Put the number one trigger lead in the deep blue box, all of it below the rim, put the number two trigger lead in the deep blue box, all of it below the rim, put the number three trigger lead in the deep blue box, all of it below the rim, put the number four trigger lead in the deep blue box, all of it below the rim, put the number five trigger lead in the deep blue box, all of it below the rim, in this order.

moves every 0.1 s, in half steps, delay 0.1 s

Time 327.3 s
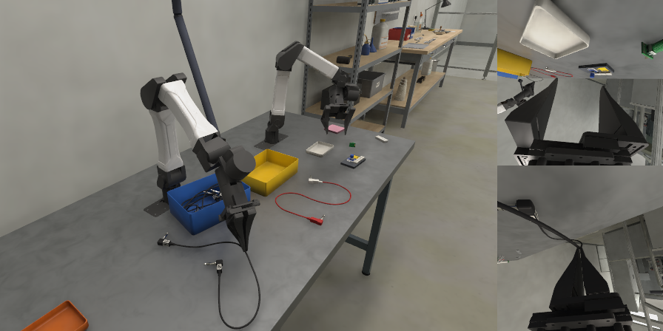C529 R498627391532561428592496538003 L594637566494567426600501493075

R478314520505456509500
R463328527509462513500
R443334526511474512500
R428336524509488510500
R415344519505498506500
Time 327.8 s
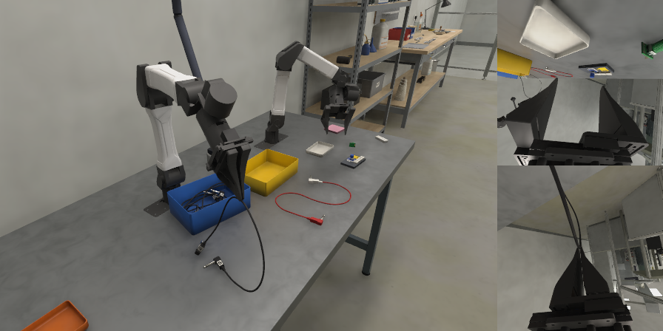C529 R495592388544557431585498552003 L594637566494567426600501493075

R416362513501506504500
R428392513497508500500
R448416514492506497500
R471424515482502492500
R485412516472498487500
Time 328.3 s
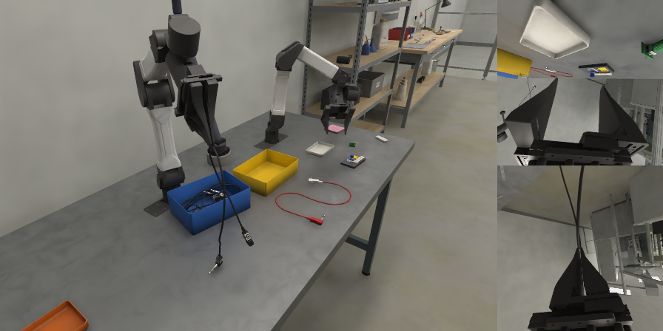C529 R482563388542548423588499547003 L594637566494567426600501493075

R491378526464496481500
R492338536458494476500
R494316553458490476500
R495320576464486481500
R495374603479482489500
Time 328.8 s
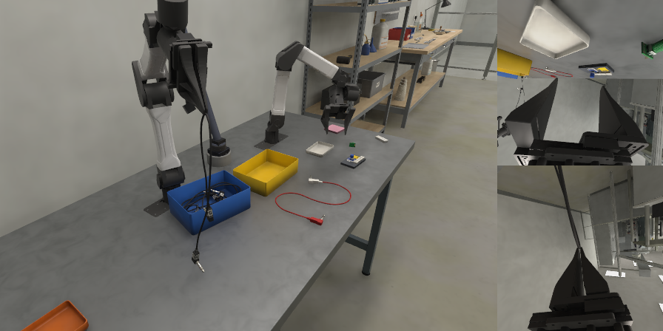C529 R481543392547530417587499548003 L594637566494567426600501493075

R502446621496476498500
R503514633509470508500
R500540644515466514500
R491532660509460510500
R486516672502454506500
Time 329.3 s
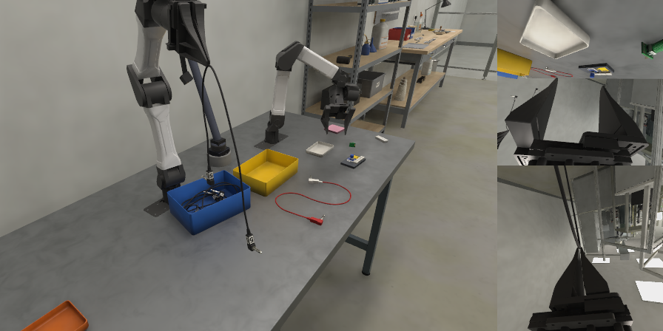C529 R482530414560522423579499562003 L594637566494567426600501493075

R483510675500448503500
R487510669500442503500
R491514652500440503500
R496518632501442504500
R496518610501446507500
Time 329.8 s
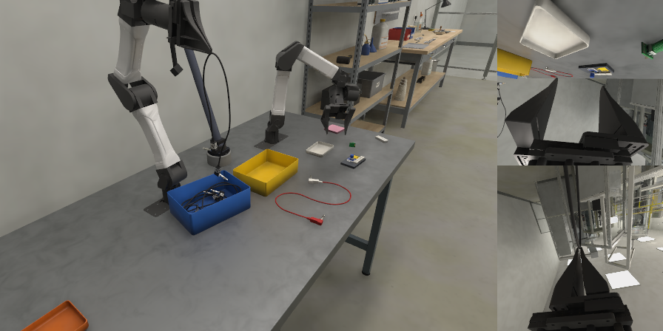C529 R480529446584519448553499585003 L594637566494567426600501493075

R493514592500452506500
R494512566500464506500
R495508552498470504500
R495502539
R490500522
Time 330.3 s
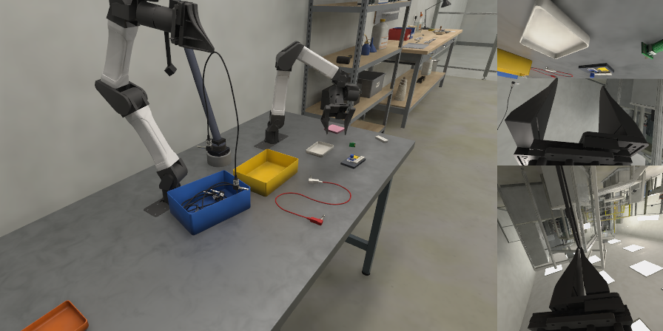C529 R481531460594521473528499596003 L594637566494567426600501493075

hold
hold
hold
R489496499499502499500
hold
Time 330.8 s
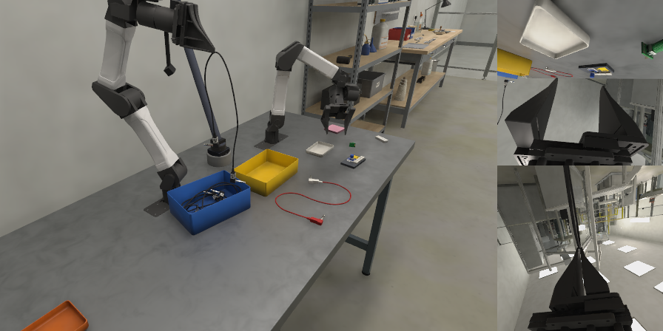C529 R481532462595522476525500597003 L594637566494567426600501493075

R490496501
hold
hold
hold
hold
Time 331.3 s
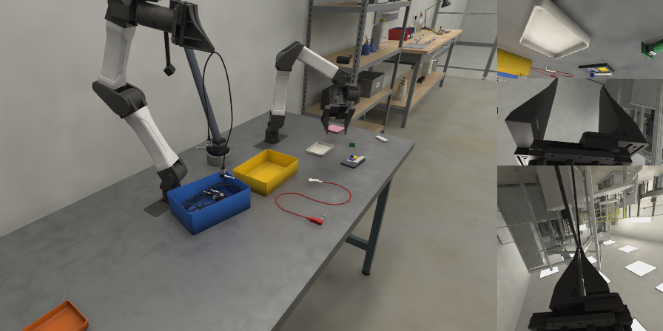C529 R481532462594522475526499597003 L594637566494567426600501493075

hold
hold
hold
hold
hold
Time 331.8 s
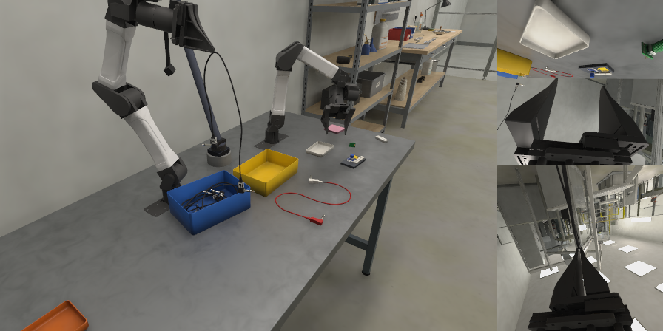C529 R481532462594522475526499597003 L594637566494567426600501493075

hold
hold
hold
hold
hold
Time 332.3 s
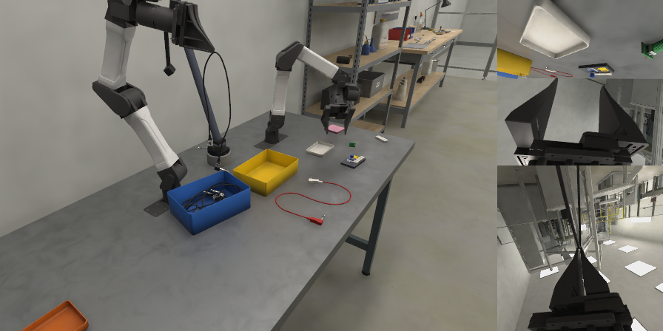C529 R481532462594522475526499597003 L594637566494567426600501493075

hold
hold
hold
hold
hold
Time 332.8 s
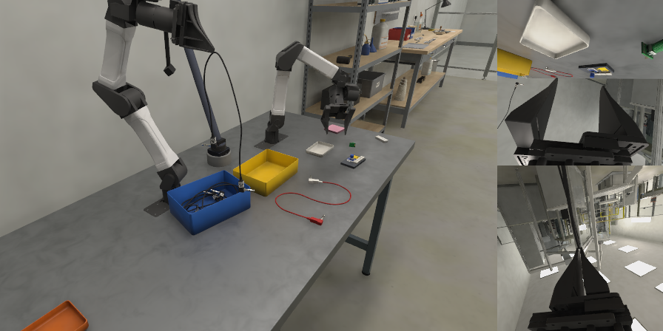C529 R481532462594522475526499597003 L594637566494567426600501493075

hold
hold
hold
hold
hold
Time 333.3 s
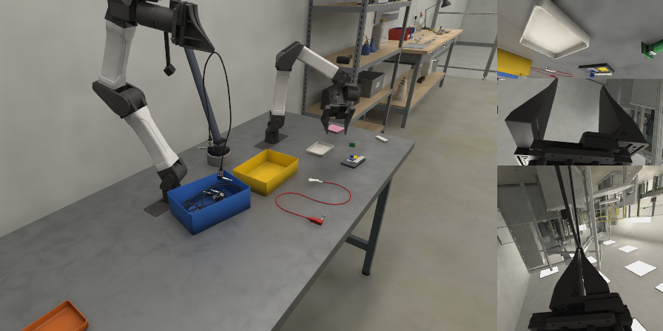C529 R481532462594522475526499597003 L594637566494567426600501493075

hold
hold
hold
hold
hold
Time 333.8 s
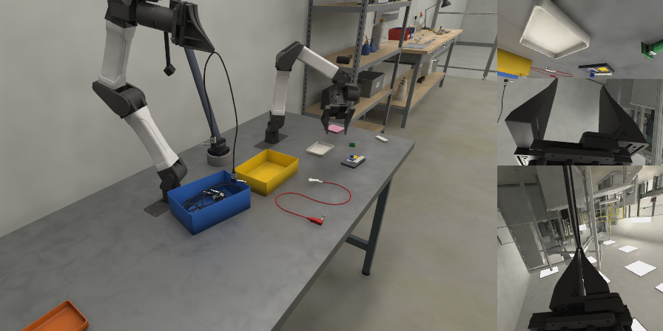C529 R481532462594522475526499597003 L594637566494567426600501493075

hold
hold
hold
hold
hold
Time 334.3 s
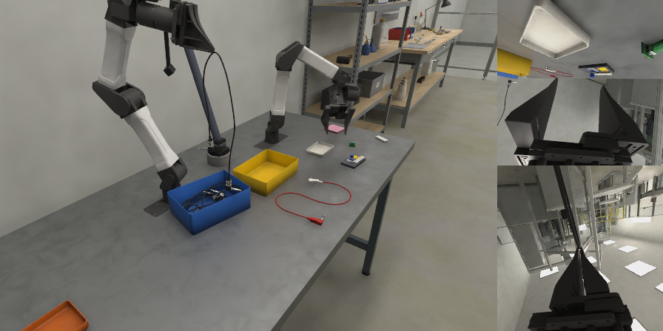C529 R481532462594522475526499597003 L594637566494567426600501493075

hold
hold
hold
hold
hold
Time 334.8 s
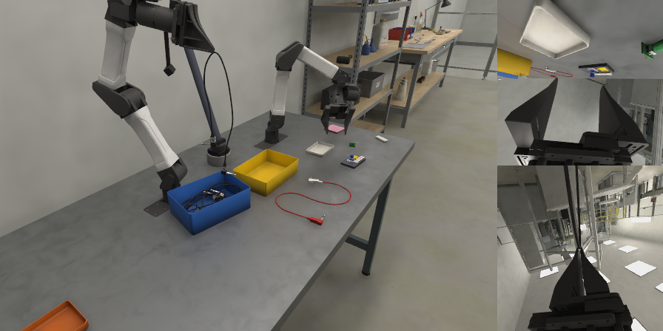C529 R481532462594522475526499597003 L594637566494567426600501493075

hold
hold
hold
hold
hold
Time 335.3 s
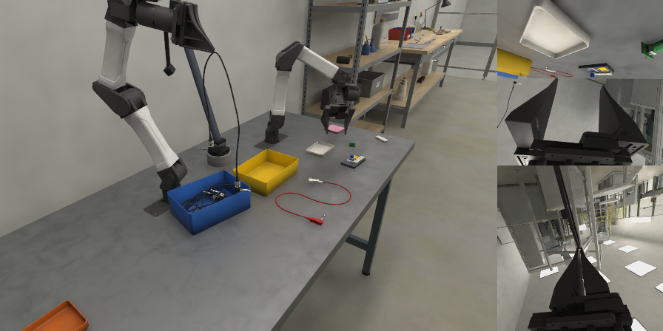C529 R481532462594522475526499597003 L594637566494567426600501493075

hold
hold
hold
hold
hold
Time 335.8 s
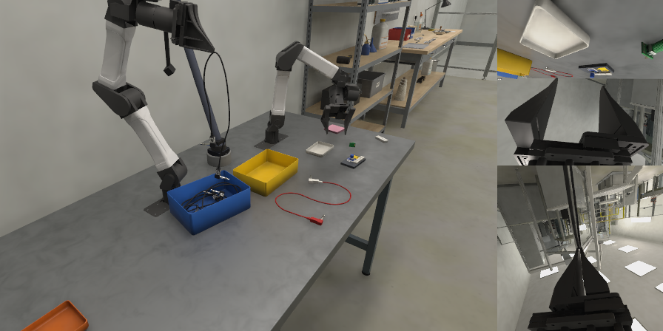C529 R481532462594522475526499597003 L594637566494567426600501493075

hold
hold
hold
hold
hold
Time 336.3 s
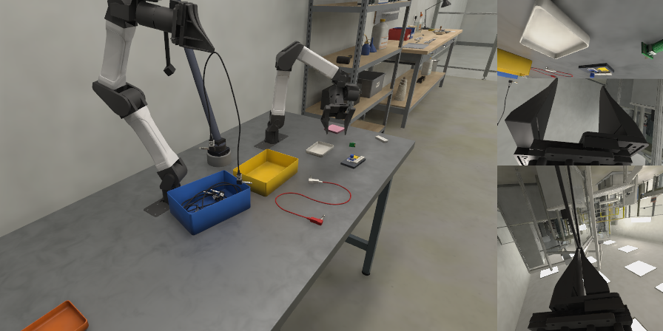C529 R481532462594522475526499597003 L594637566494567426600501493075

hold
hold
hold
hold
hold
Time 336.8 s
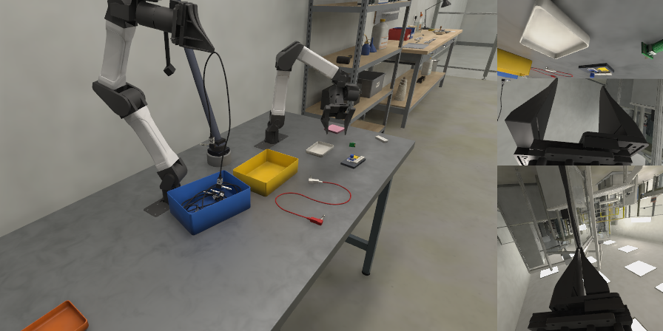C529 R481532462594522475526499597003 L594637566494567426600501493075

hold
hold
hold
hold
hold
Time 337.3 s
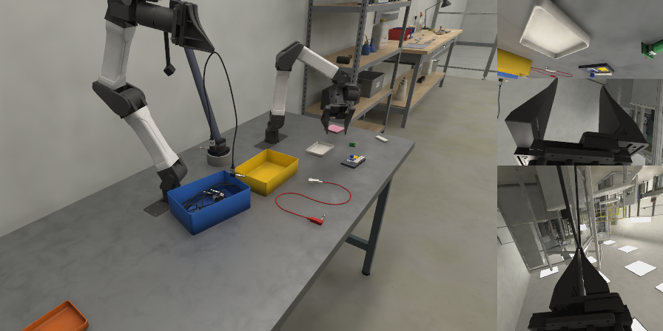C529 R481532462594522475526499597003 L594637566494567426600501493075

hold
hold
hold
hold
hold
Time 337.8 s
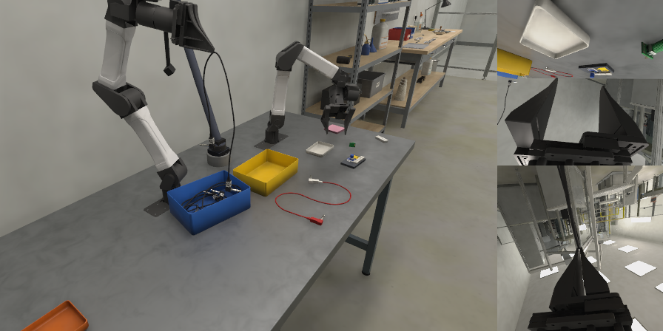C529 R481532462594522475526499597003 L594637566494567426600501493075

hold
hold
hold
hold
hold
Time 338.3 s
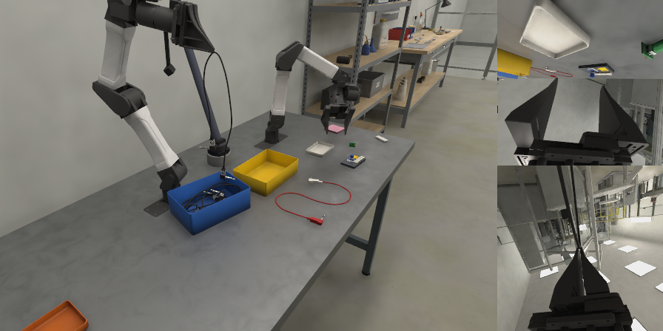C529 R481532462594522475526499597003 L594637566494567426600501493075

hold
hold
hold
hold
hold
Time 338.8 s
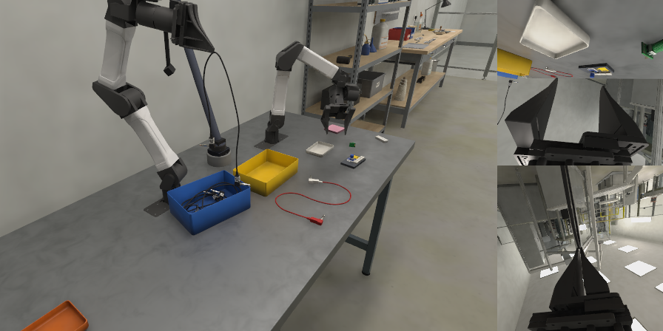C529 R481532462594522475526499597003 L594637566494567426600501493075

hold
hold
hold
hold
hold
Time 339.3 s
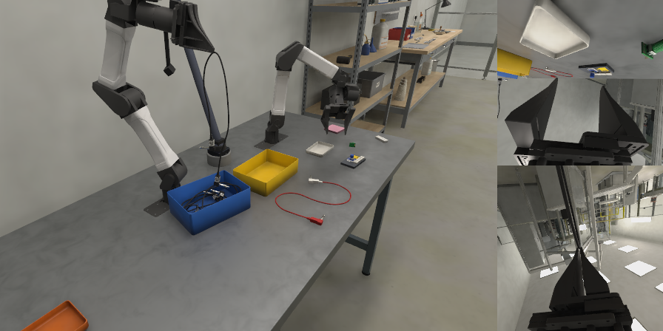C529 R481532462594522475526499597003 L594637566494567426600501493075

hold
hold
hold
hold
hold
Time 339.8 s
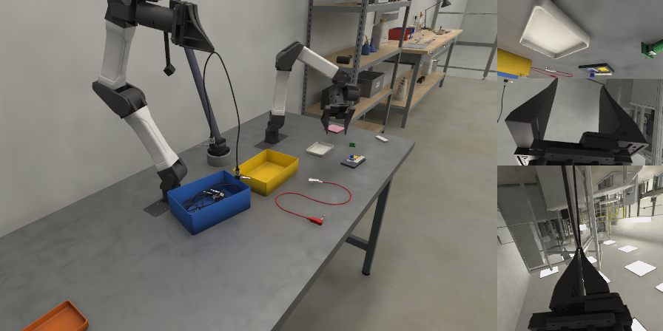C529 R481532462594522475526499597003 L594637566494567426600501493075

hold
hold
hold
hold
hold
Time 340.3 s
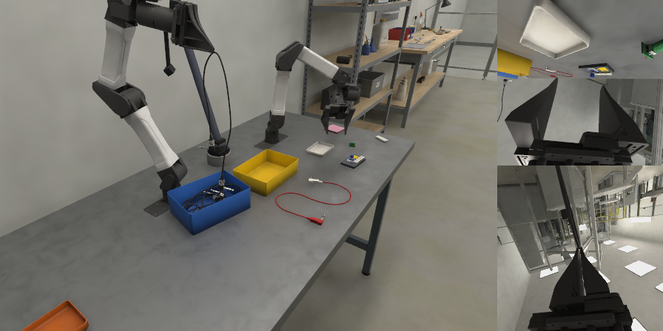C529 R481532462594522475526499597003 L594637566494567426600501493075

hold
hold
hold
hold
hold
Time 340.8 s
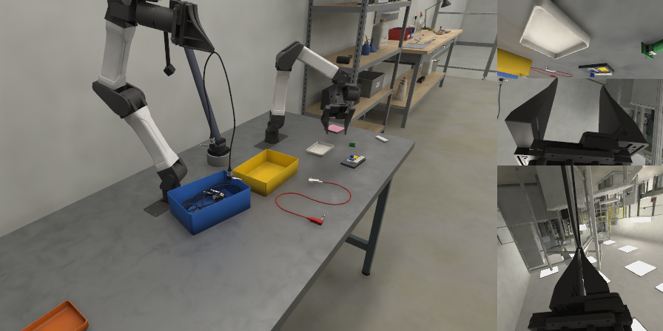C529 R481532462594522475526499597003 L594637566494567426600501493075

hold
hold
hold
hold
hold
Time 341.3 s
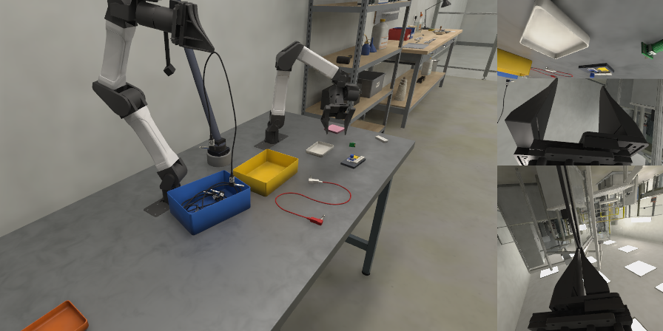C529 R481532462594522475526499597003 L594637566494567426600501493075

hold
hold
hold
hold
hold
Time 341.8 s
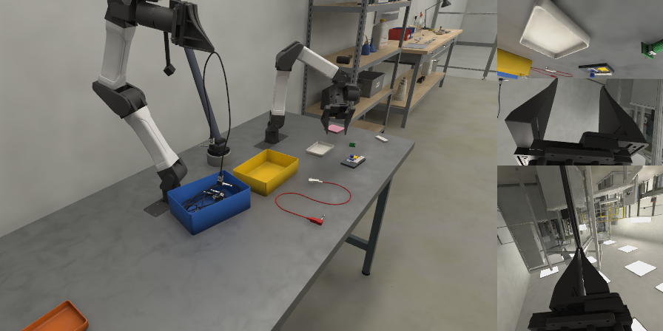C529 R481532462594522475526499597003 L594637566494567426600501493075

hold
hold
hold
hold
hold
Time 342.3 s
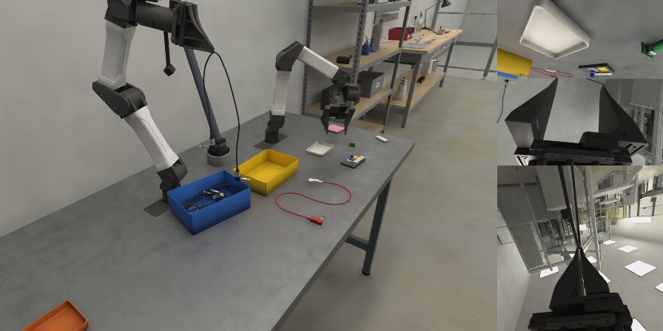C529 R481532462594522475526499597003 L594637566494567426600501493075

hold
hold
hold
hold
hold
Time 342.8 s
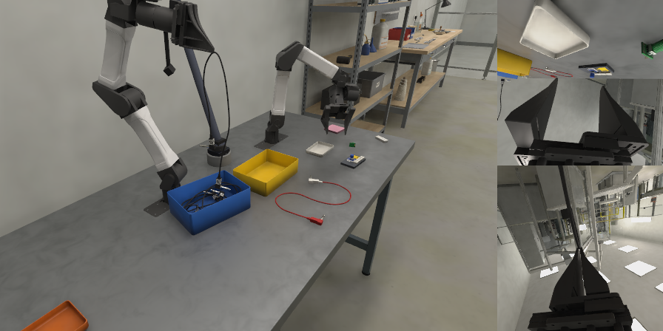C529 R481532462594522475526499597003 L594637566494567426600501493075

hold
hold
hold
hold
hold
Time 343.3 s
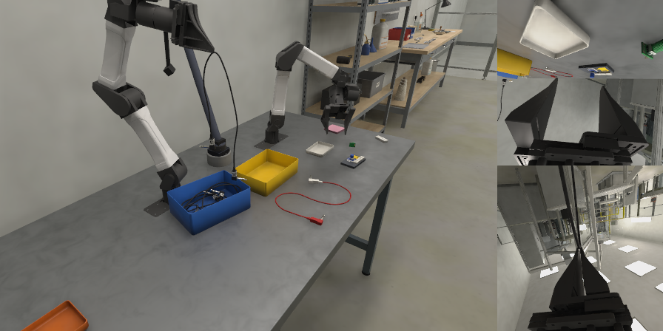C529 R481532462594522475526499597003 L594637566494567426600501493075

hold
hold
hold
hold
hold
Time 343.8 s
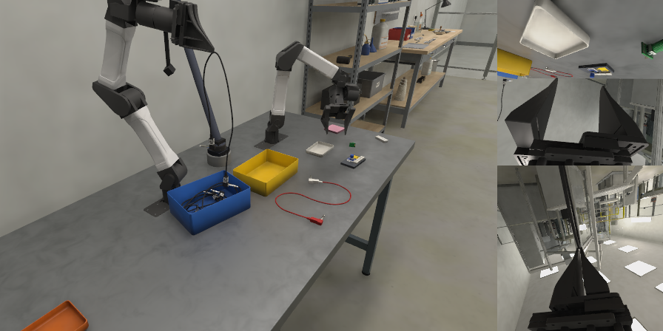C529 R481532462594522475526499597003 L594637566494567426600501493075

hold
hold
hold
hold
hold
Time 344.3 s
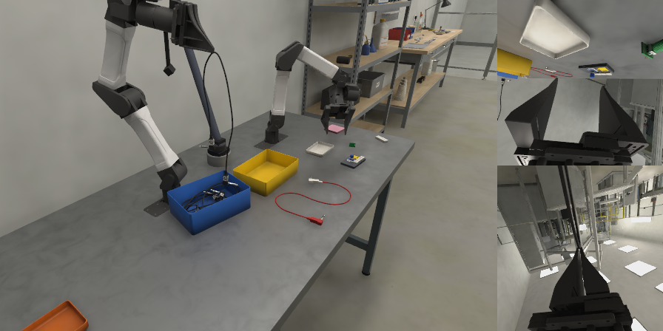C529 R481531462594522475526499597003 L594637566494567426600501493075

hold
hold
hold
hold
hold
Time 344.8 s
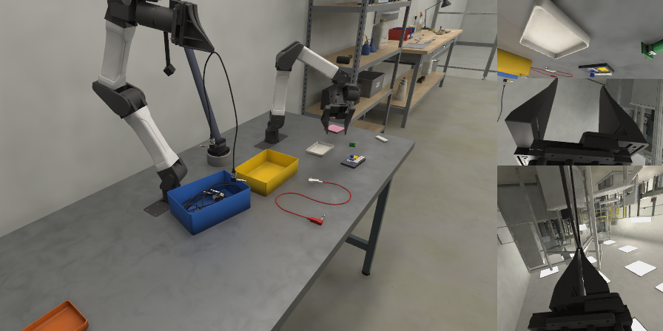C529 R481531462594522475526499597003 L594637566494567426600501493075

hold
hold
hold
hold
hold
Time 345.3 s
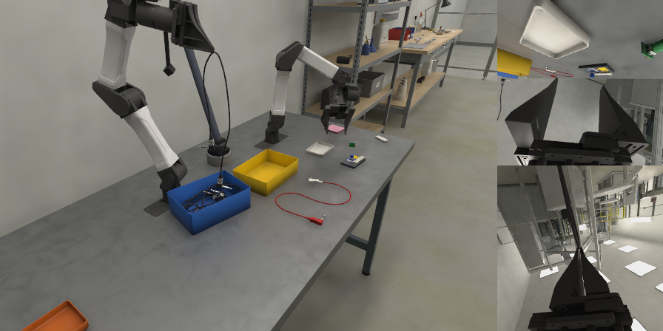C529 R481531462594522475526499597003 L594637566494567426600501493075

hold
hold
hold
hold
hold
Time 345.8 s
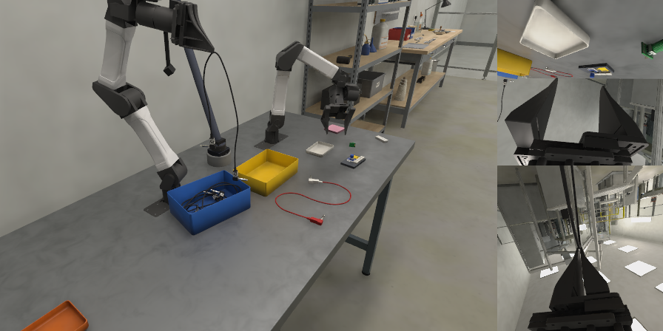C529 R480531462594522475526499597003 L594637566494567426600501493075

hold
hold
hold
hold
hold
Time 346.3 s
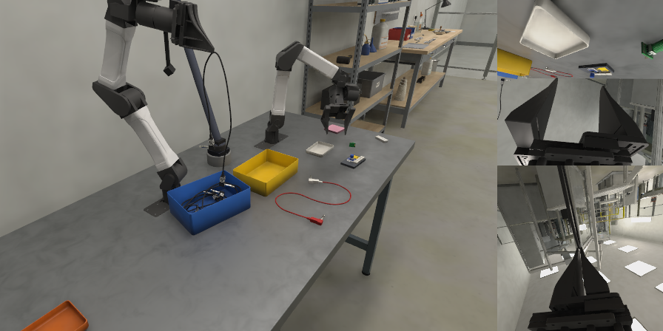C529 R480531462594522475526499597003 L594637566494567426600501493075

hold
hold
hold
hold
hold
